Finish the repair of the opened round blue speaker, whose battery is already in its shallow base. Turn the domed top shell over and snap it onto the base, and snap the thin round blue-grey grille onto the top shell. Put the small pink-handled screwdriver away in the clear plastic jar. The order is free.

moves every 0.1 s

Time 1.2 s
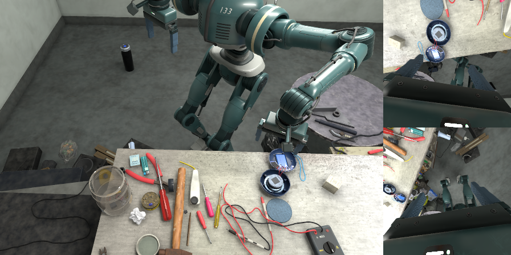C550 R476638452500600500432500573110e452596522 L570683376505599514409499541110e620618422

L520547479502491498500
L516547483501494499500
L511545487500496499500
L507538491
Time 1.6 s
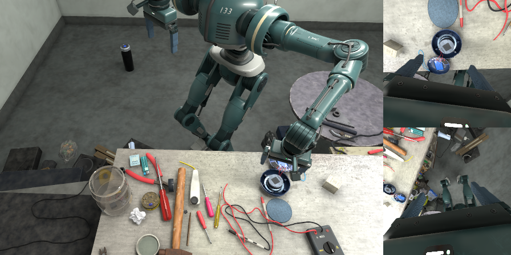C550 R476638452500600500432500573110e452596522 L577701370506598517406500533110e618626418

L504530494
L502518497
L500507499
hold
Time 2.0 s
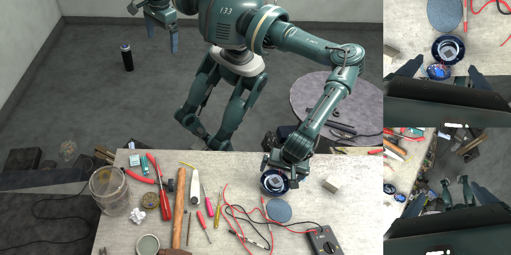C550 R476638452500600500432500573110e453596522 L578710369506598516406500533110e616628416

hold
hold
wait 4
L500512500
L501525501
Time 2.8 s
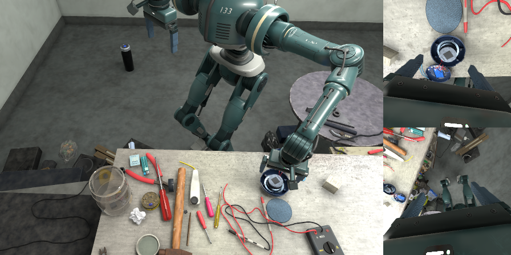C550 R476638452500600500432500573110e453596522 L578713369506598516406500533110e616628416

L501530501
L500529501500500501500
L499524501
L499518500
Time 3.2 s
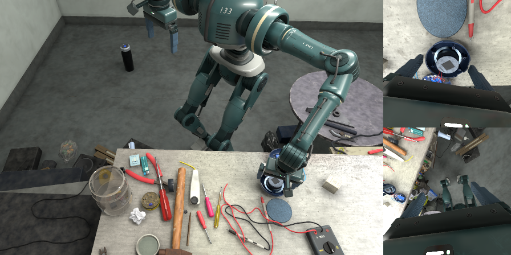C550 R476638452500600500432500573110e453596522 L578725370505598517406500533110e612631413

L499510499
hold
hold
L500499501500500500460
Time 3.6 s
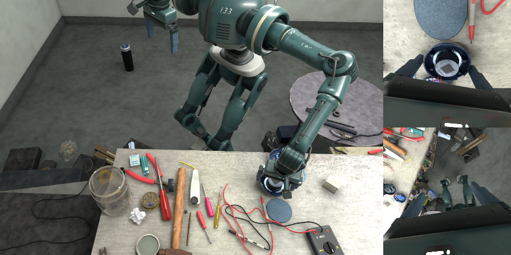C550 R476638452500600500432500573110e453596522 L578726369505599516406500533110e611631412

L500500501500500500460
L500500500500500500460
L500500500500500500490
L500500500500500500490
L500500500500500500490
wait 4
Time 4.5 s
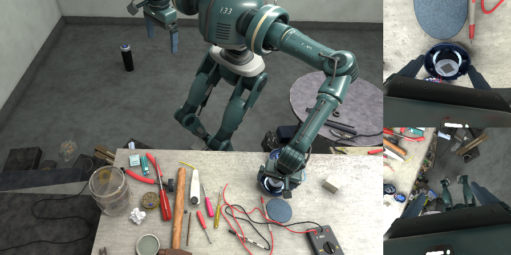C550 R476638452500600500432500573110e453596522 L578726370505599516406500533104e611631413

L502497500496500501500
L505493499492500502500e529514515
L504492500490500503500e538532521
L497495502491502504500e536556523
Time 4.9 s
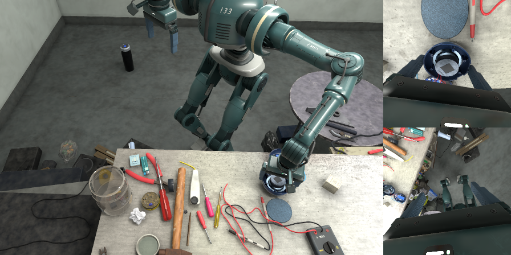C550 R476638452500600500432500573110e453596522 L579724369503600508406500533104e622638418

L496496501491502504500e526577527
L501496499491499503500e516567526
L504496499490498503500e510539521
L503495500488500504500
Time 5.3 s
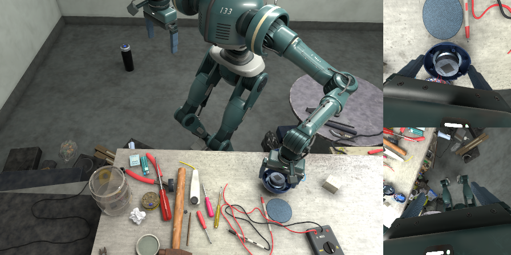C550 R476638452500600500432500573110e453596522 L578722369497600494406499533104e630664429

L502494501485500505500
L503495501484500506500
L503495500483500506500
L503496500483500506500
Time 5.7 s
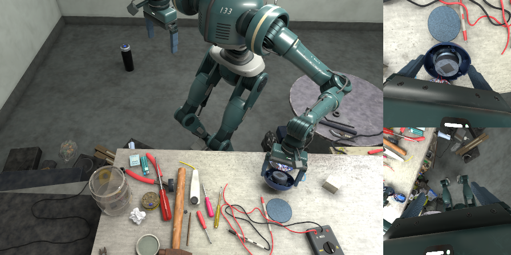C550 R476638452500600500432500573110e453596522 L580720369489594469406500533104e635676442

L503497501483500506500
L503497501483500506500
L503497501483500506500
L503498501483500506500
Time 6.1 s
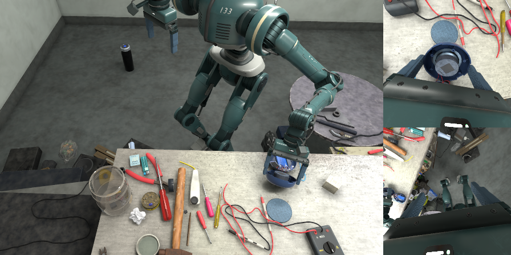C550 R476638452500600500432500573110e453596522 L581718370481582446406500533104e637685457

L503499500483500506500e500516535
L502500500483500506500
L502500500483500506500
L501501501484499506500
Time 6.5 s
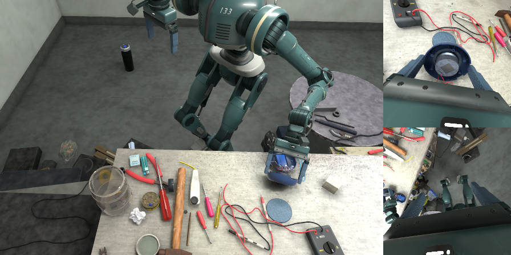C550 R476638452500600500432500573110e453596522 L582718370475566429406500533104e636692472

L501501501484499506500
L500500500489500504500
hold
hold
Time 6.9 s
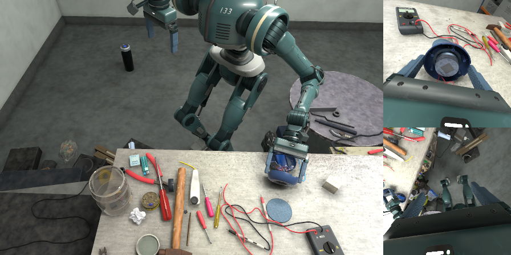C550 R476637452500600500432500573110e453596522 L582718370471550418406500533104e633697481

hold
hold
L500502500
L500504500
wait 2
L500505500
hold
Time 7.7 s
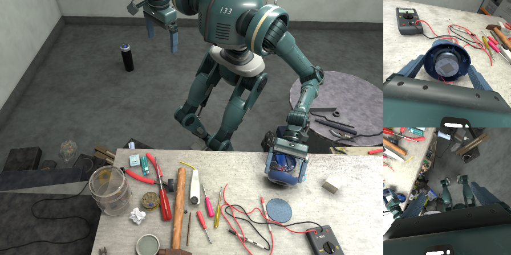C550 R476638452500600500432500573110e453596522 L582718370471549418406500533104e632697481

L502505503
L503505507
L504505509
L504505509
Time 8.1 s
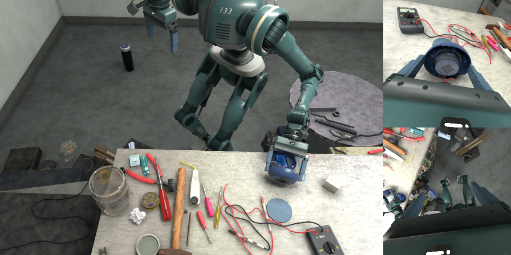C550 R476638452500600500432500573110e453596522 L583718372471549418406500533104e633697483

L504505509
L504505510
L504506509
L504506509
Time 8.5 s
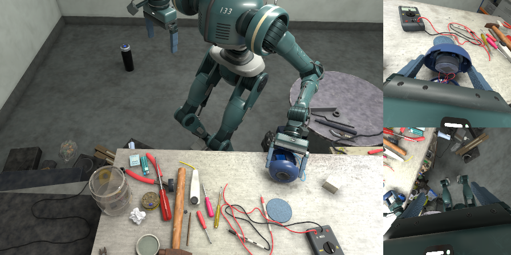C550 R476637452500600500432500573110e453596522 L584718376471549418406500533104e633696487

L504507509
L504507508
L504507508
L504507507
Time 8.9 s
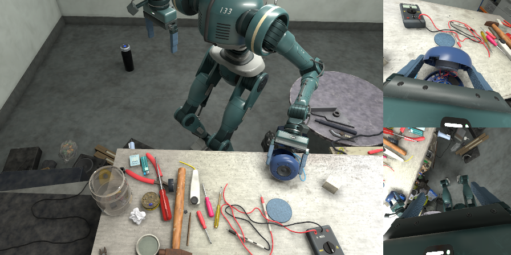C550 R476638452500600500432500573110e453596522 L585719380471549418406500533104e634694491

L503506505
hold
L501504500
hold
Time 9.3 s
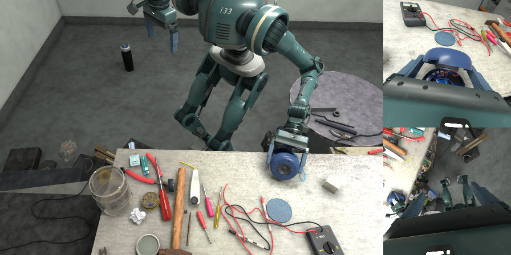C550 R476637452500600500432500573110e453596522 L586719381471549418406500533104e634694493

L500501500
L500502500508500497500
L501504500515500494500
L501505501518499493500
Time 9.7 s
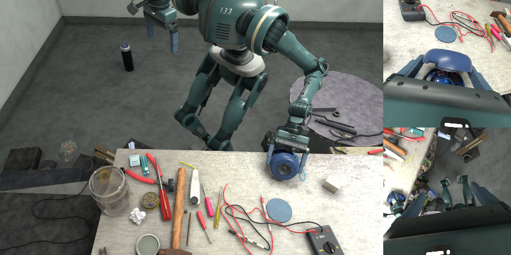C550 R476637452500600500432500573110e453596522 L586719381473559424406500533104e637692488

L501505501519499493500
L501505501519500493500
L501504501519500494500
L501504502519500494500
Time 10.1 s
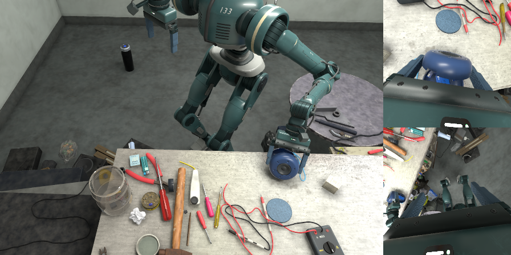C550 R476637452500600500432500573110e453596522 L586720381481581445406500533104e641685473

L501504501519500493500
L501503501519500493500
L501503501519500493500
L501503501519499493500
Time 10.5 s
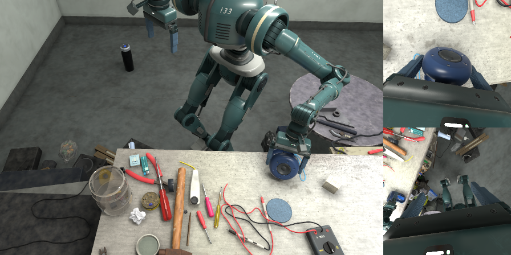C550 R476637452500600500432500573110e453596522 L586721382490595469406500533104e641678456

L501503501519499493500
L501503501519500493500
L501503501519500494500
L501503502519500494500
